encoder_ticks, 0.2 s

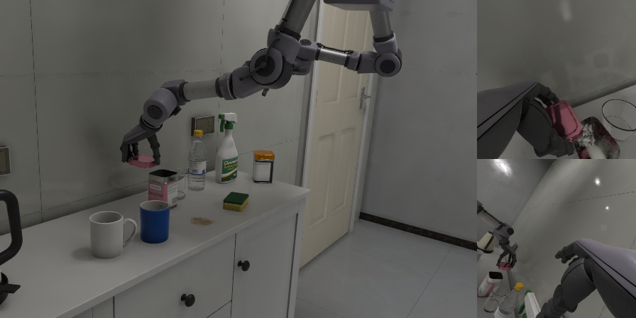R joints -22 25 124 85 -42 -55, 386 -159 385, 36 57 -74, 55 51 66, 96, tips 15 -12 123, 26 105 125, 5 106 125, -16 106 122, -40 102 103. L joints 10 12 67 37 -43 -15, 519 306 165, 1 -28 -96, -100 4 -2, 75, tips 15 -4 125, 25 -93 126, 5 -93 125, -15 -92 121, -36 -87 110. Torso joints 769. Base. Camera -332 1383 530, 43 -87 -25, -89 -46 6
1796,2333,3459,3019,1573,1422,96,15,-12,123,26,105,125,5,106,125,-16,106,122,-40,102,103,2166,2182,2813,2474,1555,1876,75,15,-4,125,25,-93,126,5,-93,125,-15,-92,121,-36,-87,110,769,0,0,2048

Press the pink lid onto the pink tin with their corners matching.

1796,2333,3459,3019,1574,1422,96,15,-12,123,25,105,125,5,106,125,-16,106,122,-40,102,104,2151,2172,2831,2463,1537,1897,60,20,-60,110,23,-63,124,5,-74,122,-14,-83,122,-37,-89,110,769,0,0,2048
